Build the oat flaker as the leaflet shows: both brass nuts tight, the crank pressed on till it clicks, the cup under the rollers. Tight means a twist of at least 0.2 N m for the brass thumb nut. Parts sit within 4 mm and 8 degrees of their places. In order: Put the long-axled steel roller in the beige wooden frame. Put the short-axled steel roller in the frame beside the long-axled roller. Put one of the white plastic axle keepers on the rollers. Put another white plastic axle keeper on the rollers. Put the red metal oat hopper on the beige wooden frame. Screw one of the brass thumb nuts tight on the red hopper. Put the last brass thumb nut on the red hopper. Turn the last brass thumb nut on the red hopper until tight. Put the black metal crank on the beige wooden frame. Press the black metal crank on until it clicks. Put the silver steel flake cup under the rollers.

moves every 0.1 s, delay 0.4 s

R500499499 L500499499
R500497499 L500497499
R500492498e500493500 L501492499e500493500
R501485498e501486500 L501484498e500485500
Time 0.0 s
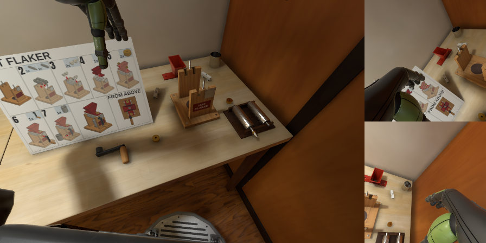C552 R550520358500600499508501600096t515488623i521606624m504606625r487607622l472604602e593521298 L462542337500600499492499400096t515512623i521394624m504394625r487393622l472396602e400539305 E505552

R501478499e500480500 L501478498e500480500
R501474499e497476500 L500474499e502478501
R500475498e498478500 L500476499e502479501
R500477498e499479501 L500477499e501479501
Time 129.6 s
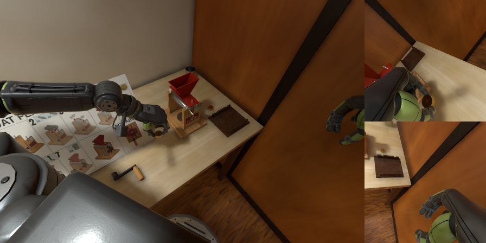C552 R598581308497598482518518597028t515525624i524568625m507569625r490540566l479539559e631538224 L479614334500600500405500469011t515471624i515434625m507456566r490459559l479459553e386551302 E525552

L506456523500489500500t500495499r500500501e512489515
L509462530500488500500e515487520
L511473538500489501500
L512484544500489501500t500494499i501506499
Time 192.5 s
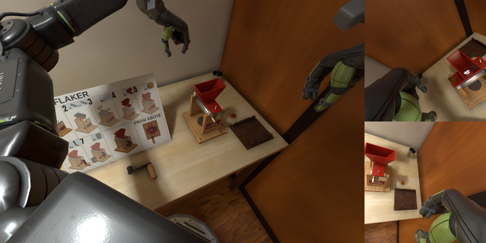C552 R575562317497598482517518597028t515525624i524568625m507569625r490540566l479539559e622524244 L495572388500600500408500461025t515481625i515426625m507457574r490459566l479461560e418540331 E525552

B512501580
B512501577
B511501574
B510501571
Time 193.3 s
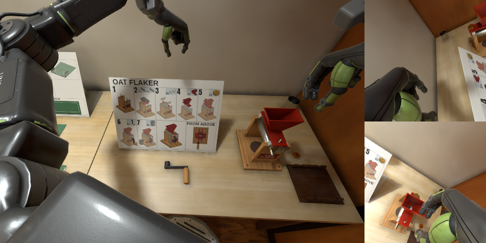C552 R575562317497598482517518597028t515525624i524568625m507569625r490540566l479539559e622524244 L495572388500600500408500461025t515481625i515426625m507457574r490459566l479461560e418540330 E525552

B505500532
B503500522
B502500512
hold
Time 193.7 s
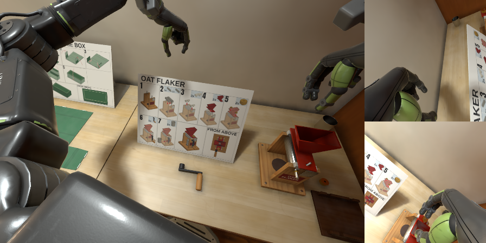C552 R575561317497598482517518597028t515525624i524568625m507569625r490540566l479539559e622524244 L495572388500600500408500461025t515481625i515426625m507457574r490459566l479461560e418540330 E525552

hold
hold
hold
hold
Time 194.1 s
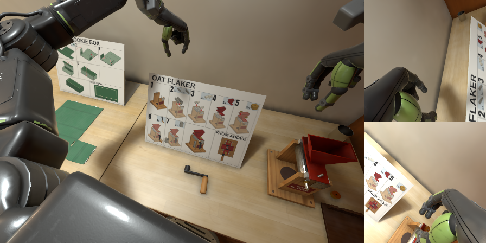C552 R575561317497598482517518597028t515525624i524568625m507569625r490540566l479539559e622524244 L495572388500600500408500461025t515481625i515426625m507457574r490459566l479461560e418540330 E525552

E498501
E483502
E455504
E421506
E391508
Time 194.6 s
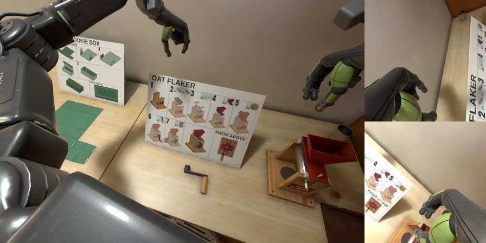C552 R575561317497598482517518597028t515525624i524568625m507569625r490540566l479539559e622524244 L494572388500600500408500461025t515481625i515426625m507457574r490459566l479461560e418540330 E525552

E372509
E367510
E377509
E400507
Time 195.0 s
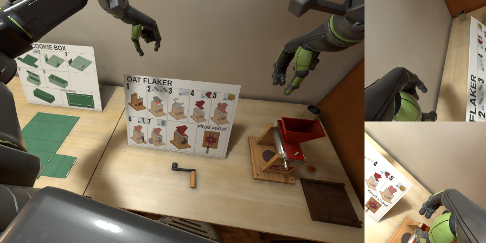C553 R549561335502598482490518598028t515525624i524568625m507569625r490540566l479539559e614524277 L452572381500600500422500437025t515481625i515426625m507457574r490459566l479461560e395540304 E509553

E434505
hold
hold
hold
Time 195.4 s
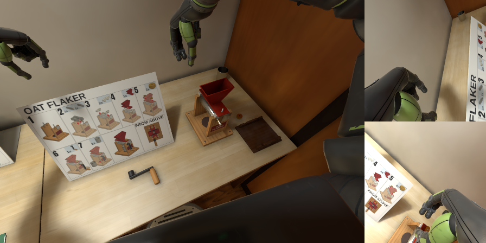C556 R490560346511598486441518579028t515525624i524568625m507569625r490540566l479539559e575523330 L383571335500600500465500406025t515481625i515426625m507457574r490459566l479461560e373539240 E478556

hold
hold
hold
hold
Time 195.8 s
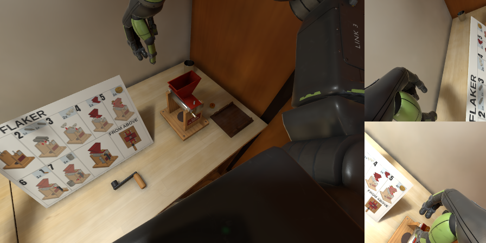C556 R477560344513598487432518571028t515525624i524568625m507569625r490540566l479539559e563523339 L372571320500600500477500403025t515481625i515426625m507457574r490459566l479461560e374539225 E471556

Rt500498501i499504501m499498499
Rt500489502i498514502m499487491
Rt500476501i495527501m499478474
Rt500468498i494531498m500479460
Rt501473497i494524496m501488461
Ri496512497m501498477
Rm500499490
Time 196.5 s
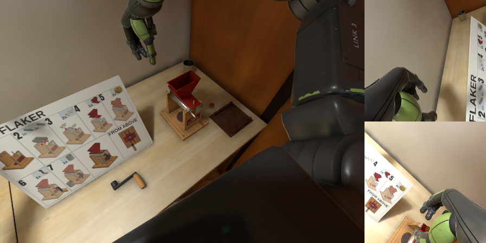C556 R477560344513598487432518571039t514515626i522582628m505555615r490540566l479539559e563523339 L372571320500600500477500403025t515481625i515426625m507457574r490459566l479461560e374539225 E471556

Rm500500496
Rt500501501i499498501
R503501500500503500500t499513501i499488501
R506504502500507500500t499512501
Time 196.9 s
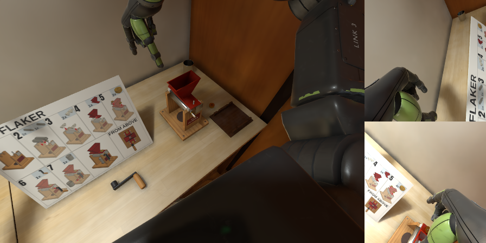C556 R477560344513598487432518571071t515489623i516605624m506544577r490540566l479539559e563523339 L372571320500600500477500403025t515481625i515426625m507457574r490459566l479461560e374539225 E471556

R509507504501512501500t500513501i500487500
R512510505501515501500i500489500
R513511505501517500500t500504498i500488500
R513512505501518500500t500509499i500488500
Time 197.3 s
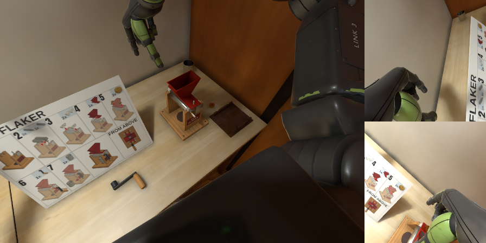C556 R478561345512598487436518574057t515497625i515594626m506544575r490540566l479539559e564523338 L372571320500600500477500403025t515481625i515426625m507457574r490459566l479461560e374539225 E471556

R513511506501519500500t500511500i500495500
R513511506501519500500t500512500i500495500
R514511506501518500500t500502500i500496500
R514510506501518501500i500499500
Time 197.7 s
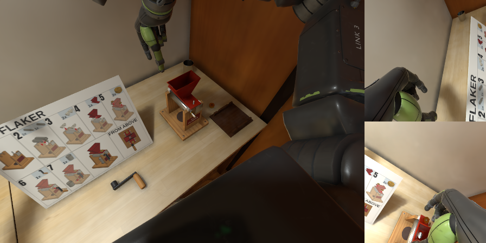C556 R482566347508599486456516588041t515506624i515580625m506544575r490540566l479539559e566524338 L372571320500600500477500403025t515481625i515426625m507457574r490459566l479461560e374539225 E471556

R514509506501518500500t500503500i500499500
R514508506501518500500t500507500i500494499m500500499
R514507506501518500500t500501500i500499500m500499500e501498499
R515507506501519500500t500502500e501498499
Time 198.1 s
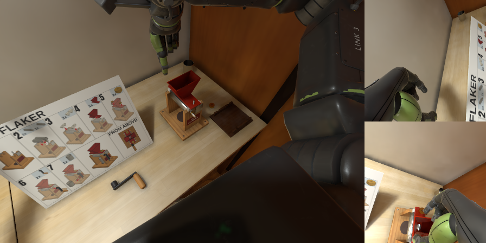C556 R488571350503599485482515597031t515514624i515575625m506544574r490540566l479539559e568526338 L372571320500600500477500403025t515481625i515426625m507457574r490459566l479461560e374539225 E471556

R516505507501519500500
R516505507501518499500t500501500
R516504507501518499500m500501500
R516503507501518499500
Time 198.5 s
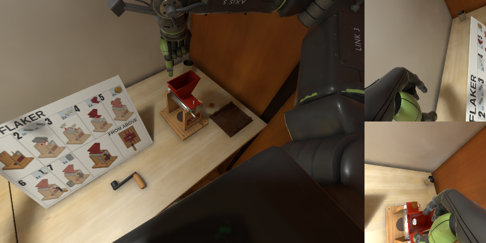C556 R493575353499599486510514599026t515517624i515574625m506543574r490540566l479539559e569526338 L372571320500600500477500403025t515481625i515426625m507457574r490459566l479461560e374539225 E471556

R517503508501518500500e501492497
R517502508501518500500e501488496
R517500507501519499500e499487496
R517501507500519499500e498485495
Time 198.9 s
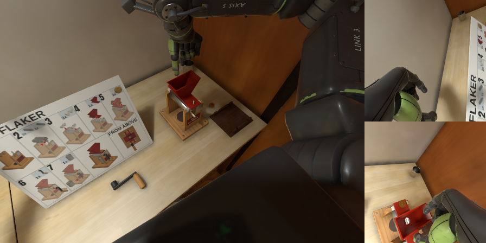C556 R500577357496599488537512592026t515518624i515575625m506544574r490540566l479539559e570527338 L372571320500600500477500403025t515481625i515426625m507457574r490459566l479461560e374539225 E471556

R516501507501518499500e499488496
R516501508501518499500e500496499
R516502507501518499500e500500500
R516503507501518500500
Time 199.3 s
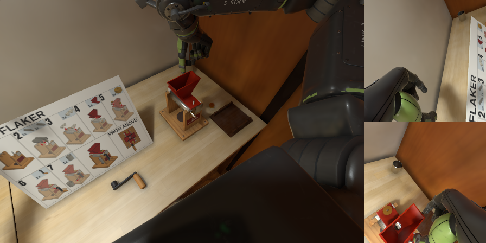C556 R507579361494599490562511578026t515518624i515575625m506544574r490540566l479539559e570521336 L372571320500600500477500403025t515481625i515426625m507457574r490459566l479461560e374539225 E471556

R515504507501518500500e498499500
R515505506500519499500e495495500
R514506506500519499500e495498501
R512507505500518499500e495502502
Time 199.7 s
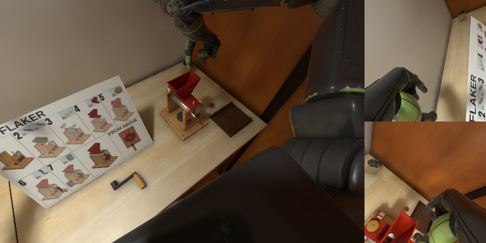C556 R513580364493600494581510558026t515518624i515575625m506544574r490540566l479539559e571520335 L372571320500600500477500403025t515481625i515426625m507457574r490459566l479461560e374539225 E471556

R511509504500518499500
R511509504500518499500
R511511504500518499500
R510512504500518499500
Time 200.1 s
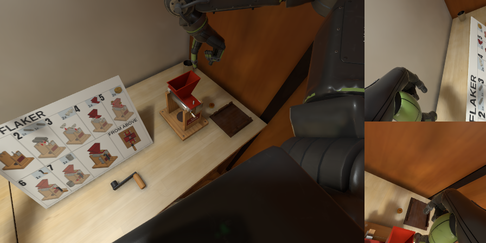C556 R519583367492600496594508533026t515518624i515575625m506544574r490540566l479539559e570519335 L372571320500600500477500403025t515481625i515426625m507457574r490459566l479461560e374539225 E471556

R508513504500519499500
R507514503500519499500
R507515502500518499500
R507516502500518499500
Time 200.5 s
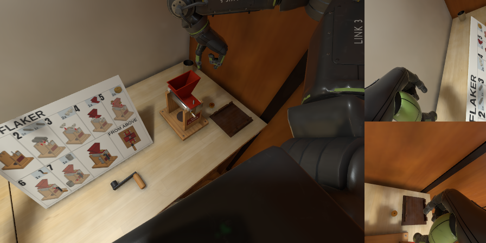C556 R524588370493600498600507506026t515518624i515575625m506544574r490540566l479539559e568522337 L372571320500600500477500403025t515481625i515426625m507457574r490459566l479461560e374539225 E471556

R506515502500518500500
R506516502499518500500
R506516502499518499500
R506516503500518499500
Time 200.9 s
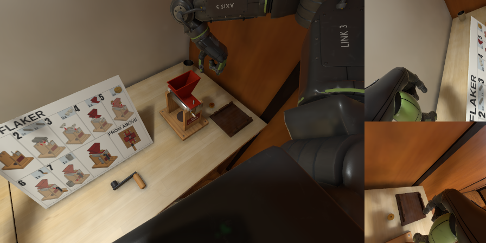C556 R526595371495600500597505478026t515518624i515575625m506544574r490540566l479539559e566527339 L372571320500600500477500403025t515481625i515426625m507457574r490459566l479461560e374539225 E471556

R506516503500518499500
R507516502500519499500
R507516501500519499500e495509503
R506516502500518500500e496511503
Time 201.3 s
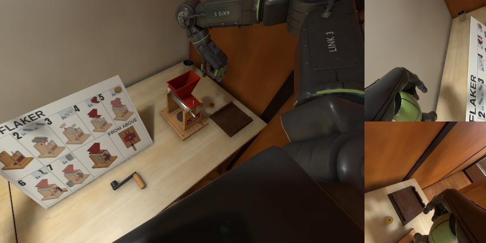C556 R529602373496600500588504452026t515518624i515575625m506544574r490540566l479539559e564532340 L372571320500600500477500403025t515481625i515426625m507457574r490459566l479461560e374539224 E471556

R506515502500518500500e498514503
R507516502499518499500e498516502
R507516502499518499500
R506516502500518500500
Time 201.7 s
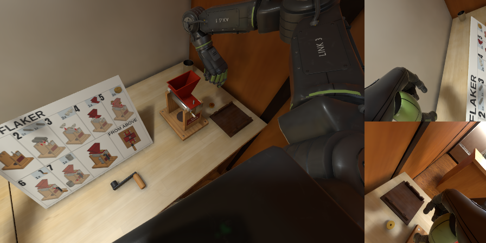C556 R531610374497600501571502429026t515518624i515575625m506544574r490540566l479539559e563536342 L372571320500600500477500403025t515481625i515426625m507457574r490459566l479461560e374539224 E471556

R506515503500518500500
R506516502500518499500
R505521502500517499500
R505528501500514499500
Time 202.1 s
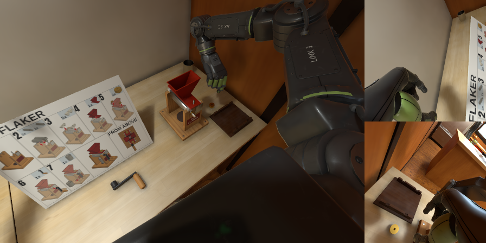C556 R534617375499600500548501413026t515518624i515575625m506544574r490540566l479539559e563542342 L372571320500600500477500403025t515481625i515426625m507457574r490459566l479461560e374539224 E471556

R503529500500509500500
R501525500
R500516499
hold
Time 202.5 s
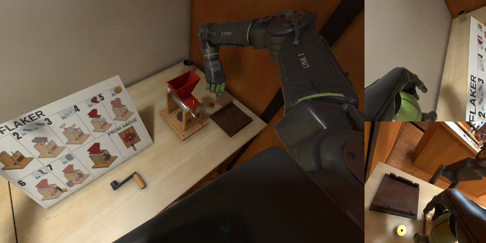C556 R536627377501600500525500403026t515518624i515575625m506544574r490540566l479539559e562549343 L372571320500600500477500403025t515481625i515426625m507457574r490459566l479461560e374539224 E471556

hold
hold
hold
hold
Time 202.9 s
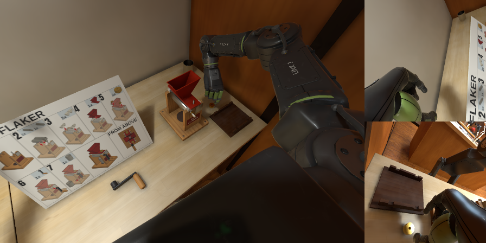C556 R536635377500600500522500402026t515518624i515575625m506544574r490540566l479539559e560554343 L372571320500600500477500403025t515481625i515426625m507457574r490459566l479461560e374539224 E471556

hold
R499499499
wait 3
R502507501
R504516504
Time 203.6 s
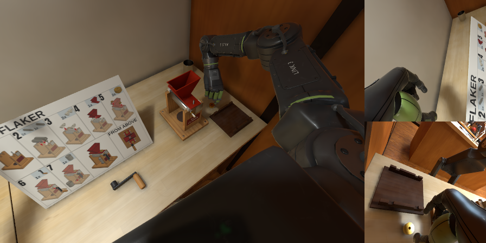C556 R536635377500600500522500402026t515518624i515575625m506544574r490540566l479539559e560554343 L372571320500600500477500403025t515481625i515426625m507457574r490459566l479461560e374539224 E471556

R503521504
R502520502
R501518500
R500514499
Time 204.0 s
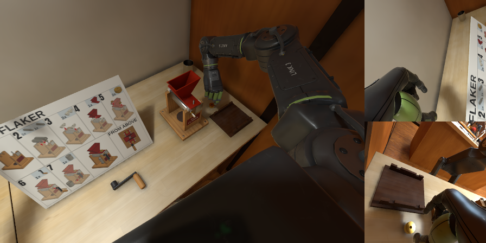C556 R537639378500600500522500402026t515518624i515575625m506544574r490540566l479539559e558557343 L372571320500600500477500403025t515481625i515426625m507457574r490459566l479461560e374539225 E471556

R500507498
hold
hold
hold
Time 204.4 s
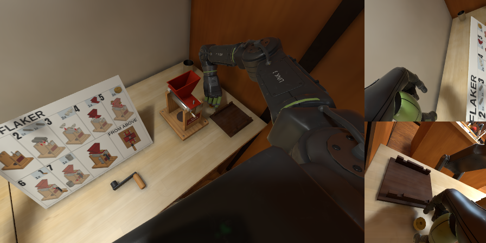C556 R537647379500600500522500402026t515518624i515575625m506544574r490540566l479539559e553564342 L372571320500600500477500403025t515481625i515426625m507457574r490459566l479461560e374539224 E471556

Rt500505500i500495500
hold
Ri500495500
Rt500504500i500495500
Rt500504500i500495500
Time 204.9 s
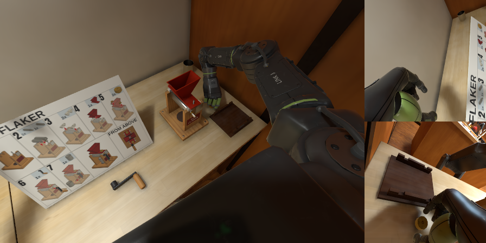C556 R537647379500600500522500402025t515519624i515574626m506544574r490540566l479539559e553564342 L372571320500600500477500403025t515481625i515426625m507457574r490459566l479461560e374539224 E471556

Rt500504500i500494500
Rt500504500i500494500
Rt500504500i500494500
Rt500505500i500499500
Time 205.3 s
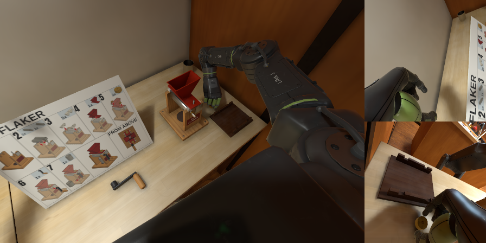C556 R537647379500600500522500402016t515524624i515568626m506544574r490540566l479539559e553564342 L372571320500600500477500403025t515481625i515426625m507457574r490459566l479461560e374539224 E471556

Rt500503499i500495498m500500499
Rt500507498i501490497m500500497r500501498l500500498
Rt501511497i502486496r500500497l501500497
Rt501512497i502488497m500500497
Rt501512497m500500497r500500497l501501497
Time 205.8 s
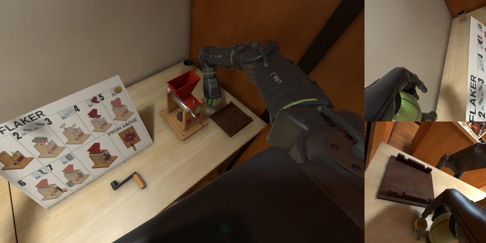C556 R537647379500600500522500402012t515528625i515565626m506544574r490540566l479539559e553564343 L372571320500600500477500403025t515481625i515426625m507457574r490459566l479461560e374539224 E471556

Rt500506499i501495499m500500497r500500497
Rt500507498i500495498m500500497l500500498
Rt500509498i501492498m500500497r500500497l500500498
R500494499t500510497i501491497m500500497
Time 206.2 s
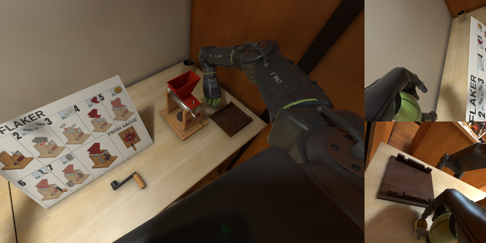C556 R537647379500600500522500402006t516530624i516559625m506544571r490540563l479539557e553564343 L372571320500600500477500403025t515481625i515426625m507457574r490459566l479461560e374539225 E471556

R500481498t501512497i502490497m500500497l500501498
R501468498500498500500t502513496i502489496m500500497r499501498
R501459498500495500500
R500460497500491500500e508473501
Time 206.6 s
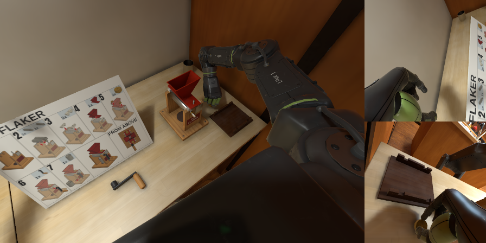C556 R537647379500600500522500402006t515530624i516558625m506544567r490540560l479540554e553563343 L372571320500600500477500403025t515481625i515426625m507457574r490459566l479461560e374539225 E471556

R499466496500486500500m500501498r500501499l500501499e504476501
R498472496500482500500
R499476496499481499500
R499476496499481500500i501490497r500501499
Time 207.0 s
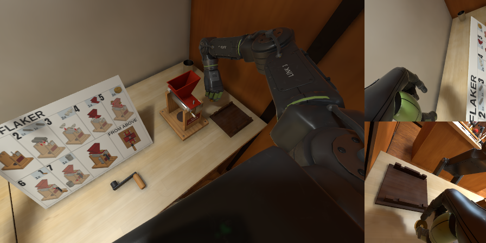C556 R537633378500600500527500404006t515530624i516558625m506544564r490541558l479541552e560552343 L372571320500600500477500403025t515481625i515426625m507457574r490459566l479461560e373539224 E471556

R499477496500481500500
R499477496500481500500
R499477496500482500500
R499477496500482500500
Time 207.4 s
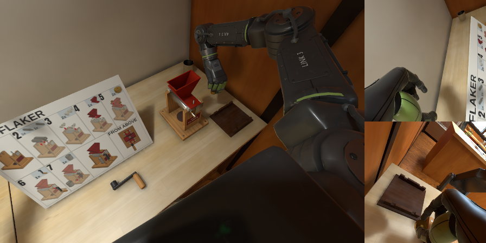C556 R536621377500600500552500414006t515530624i516558625m507545563r490542557l478541551e562544343 L372571320500600500477500403025t515481625i515426625m507457574r490459566l479461560e374539224 E471556

R499477496500481499500
R498478496500481499500
R498478496500481500500
R499477496500481500500e504484496
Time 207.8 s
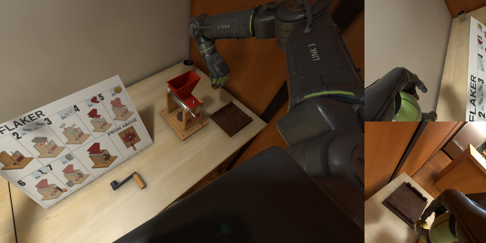C556 R536612376500600500574500432006t515530624i516558625m507545562r490542556l478541551e564537341 L372570320500600500477500403025t515481625i515426625m507457574r490459566l479461560e374539224 E471556

R499477496500482500500
R499477497500482500500
R499478496500481500500
R499477496500481500500
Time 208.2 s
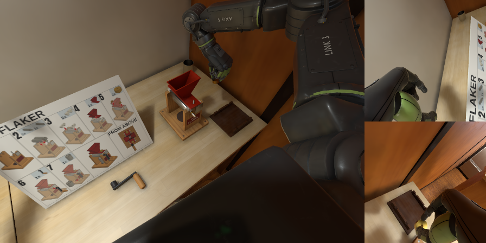C556 R535602375500600500590500457006t515530624i516558625m507545562r490542556l478541551e567531340 L372571320500600500477500403025t515481625i515426625m507457574r490459566l479461560e374539224 E471556

R499477496500482500500
R498478496500482500500
R497480495500481499500
R496483493500481499500
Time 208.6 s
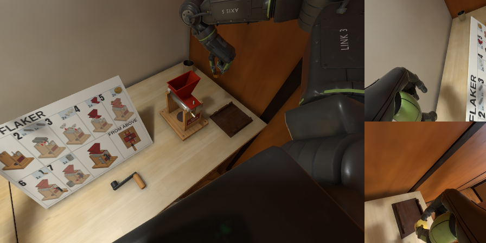C556 R534593373500600500599500484006t515530624i516558625m507545562r490542556l478541551e571526337 L372571320500600500477500403025t515481625i515426625m507457574r490459566l479461560e374539224 E471556

R494485491500481500500
R492487489500482500500
R491490488500482500500e504492495
R490493486500481500500
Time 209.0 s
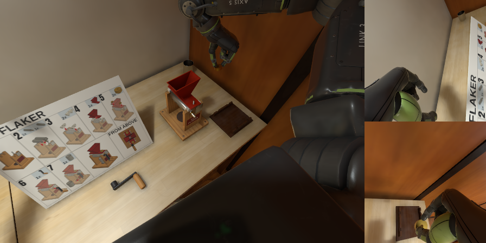C556 R533584372501600500599499513006t515530624i516558625m507545562r490542556l478541551e574522335 L372571320500600500477500403025t515481625i515426625m507457574r490459566l479461560e374539225 E471556

R489496485500481500500
R487498484500481501500
R487498483500481500500
R487499482500482500500
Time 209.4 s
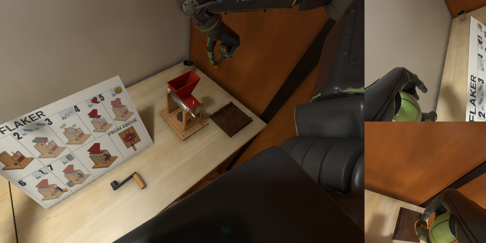C556 R529580367501600500592499540006t515530624i516558625m507545562r490542556l478541551e577519332 L372571320500600500477500403025t515481625i515426625m507457574r490459566l479461560e374539225 E471556

R487501482499482500500
R487503483499481500500
R487505484500481501500
R487508484500482501500e500499500
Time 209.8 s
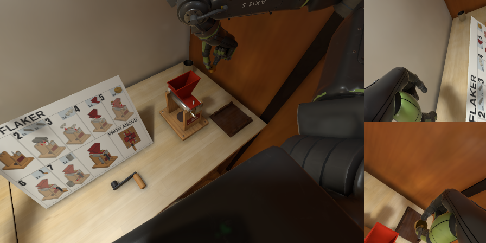C556 R523579361501600501576499565006t515530624i516558625m507545562r490542556l478541551e578519332 L372571320500600500477500403025t515481625i515426625m507457574r490459566l479461560e374539225 E471556

R488513484500482500500
R491520488500486500500
R495529492500492500500
R498531496500496501500
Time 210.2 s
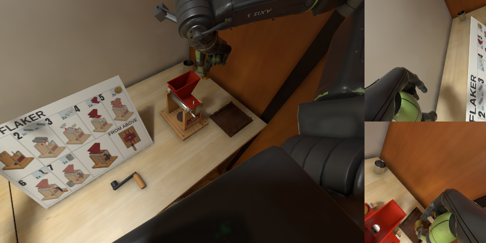C556 R517581354500600500555500583006t515530624i516558625m507545562r490542556l478541551e578519332 L372571320500600500477500403025t515481625i515426625m507457574r490459566l479461560e374539225 E471556

R500526499
R501518499
R501507498500500500500
hold
